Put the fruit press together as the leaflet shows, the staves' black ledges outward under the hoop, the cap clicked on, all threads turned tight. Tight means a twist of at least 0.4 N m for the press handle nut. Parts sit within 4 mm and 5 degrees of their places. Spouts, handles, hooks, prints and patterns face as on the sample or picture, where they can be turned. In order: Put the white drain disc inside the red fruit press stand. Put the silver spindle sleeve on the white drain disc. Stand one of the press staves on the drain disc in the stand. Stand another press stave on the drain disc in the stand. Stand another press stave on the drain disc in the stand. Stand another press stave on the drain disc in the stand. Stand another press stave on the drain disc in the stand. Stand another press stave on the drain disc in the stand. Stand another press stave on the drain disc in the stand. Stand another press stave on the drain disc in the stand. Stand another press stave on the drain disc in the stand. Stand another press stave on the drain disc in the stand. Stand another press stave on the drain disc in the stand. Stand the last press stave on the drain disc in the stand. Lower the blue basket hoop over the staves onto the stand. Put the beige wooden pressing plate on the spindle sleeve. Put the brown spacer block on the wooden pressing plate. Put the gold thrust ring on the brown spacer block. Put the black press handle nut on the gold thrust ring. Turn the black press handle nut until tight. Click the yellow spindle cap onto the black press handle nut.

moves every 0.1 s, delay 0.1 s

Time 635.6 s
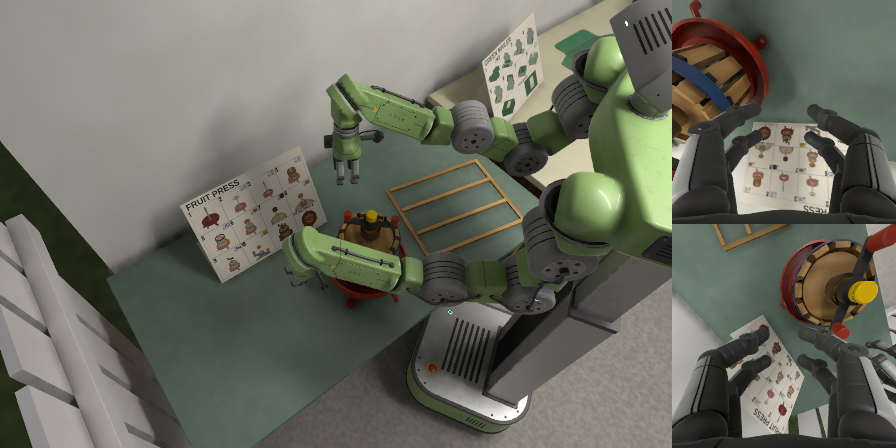C556 R506728443500600500512500401031t518477646i518523647m482523647r482477647e579691446 L484760390501594533412516456051t518533646i518467646m482466646r482533646e558722362

hold
hold
hold
hold
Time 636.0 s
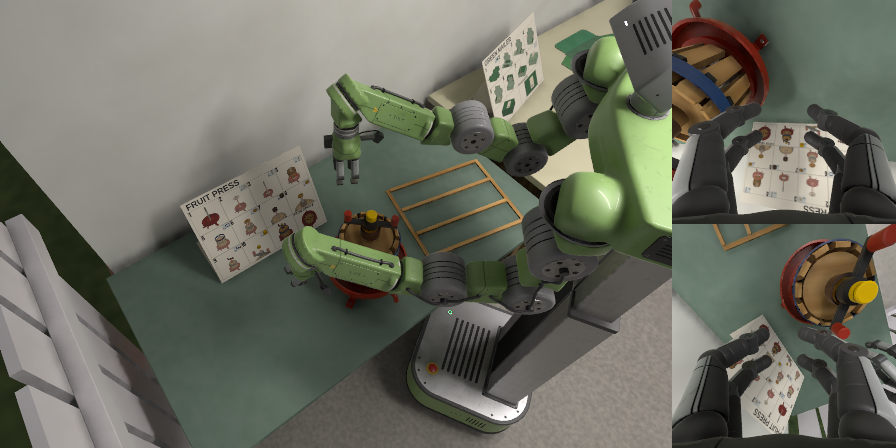C556 R506728444500600500512500401031t518477646i518523647m482523647r482477647e580691446 L485760390501594533412516456051t518533646i518467646m482466646r482533646e559722362

hold
hold
hold
hold
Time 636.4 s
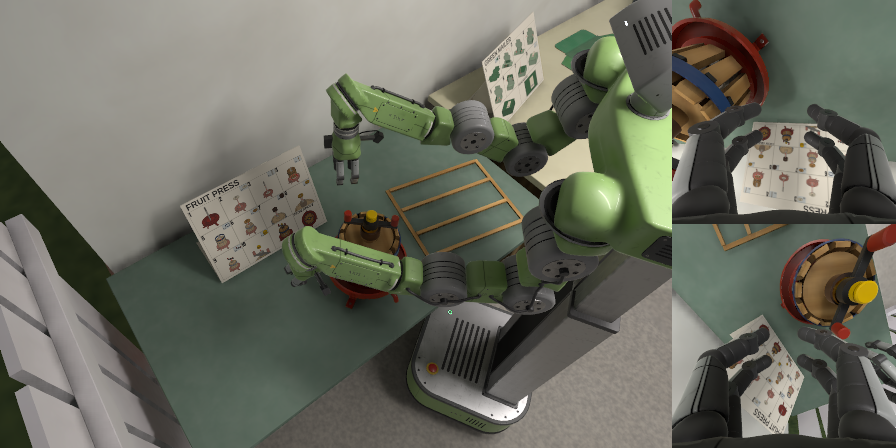C556 R506728444500600500512500401031t518477646i518523647m482523647r482477647e580691446 L484760390501594533412516456051t518533646i518467646m482466646r482533646e559722362

hold
hold
